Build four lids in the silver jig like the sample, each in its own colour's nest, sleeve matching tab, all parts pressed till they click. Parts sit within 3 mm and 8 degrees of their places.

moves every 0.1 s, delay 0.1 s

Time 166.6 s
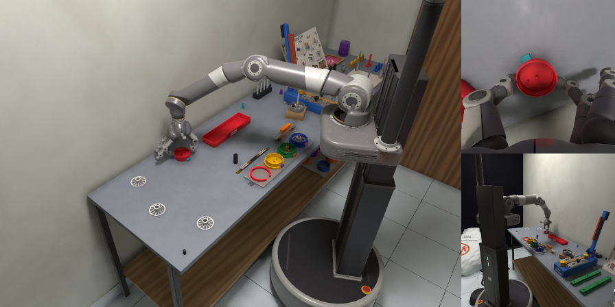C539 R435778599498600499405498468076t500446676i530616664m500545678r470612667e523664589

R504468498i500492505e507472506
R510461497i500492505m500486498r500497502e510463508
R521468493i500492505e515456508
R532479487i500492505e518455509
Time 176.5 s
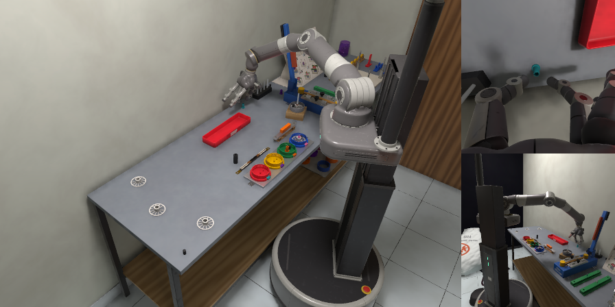C539 R513775715482598507425491435034t500470675i530625657m500527678r470625657e586662645

R500517501
R500513501t500504500m500496500
R500508499500499501500t500504500m500496500
R499502500m500496500
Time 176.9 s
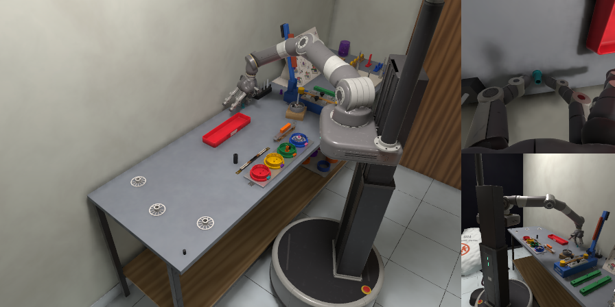C539 R513781715481598507425490435024t500475675i530625657m500522678r470625657e585667645

R500500500500500500500t500504500m500496500
Rt500504500m500496500
R500500500m500496500
Rt500504500m500496500
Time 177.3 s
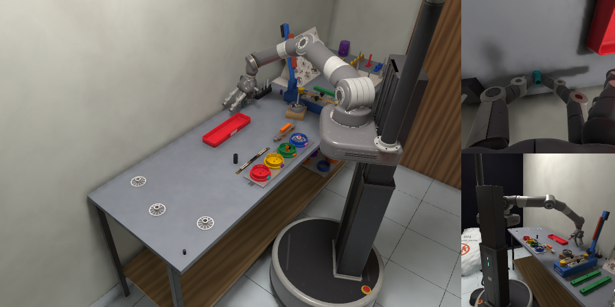C539 R513781715481598507425490435016t500479675i530625657m500518678r470625657e585667645

Rm500496500
Rt500504500m500496500
Rt500501500i500499501m500497499r500499501
R500495500t500504498i500495504m500492496r500495504
